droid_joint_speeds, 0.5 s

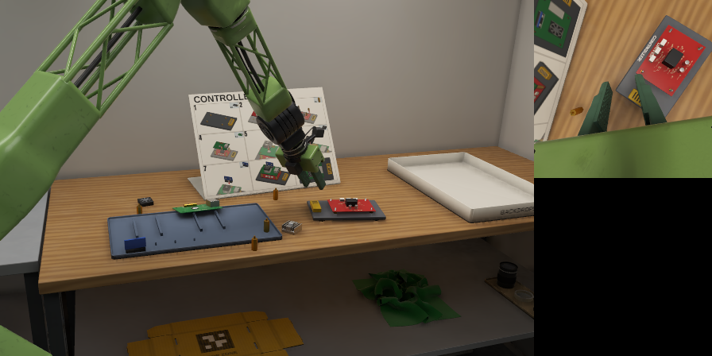R joints 6 44 100 -70 4 -113, 1013 -111 880, 56 -12 -82, -9 -99 8, 38. Torso joints 580. Base. Camera -244 -797 1402, 78 52 -33, 56 -83 2

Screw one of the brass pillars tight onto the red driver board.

[-0.19, 0.05, -0.24, 1.02, 0.74, -0.31, 0.63, 0.000, 0.000, 0.000, 0.000]
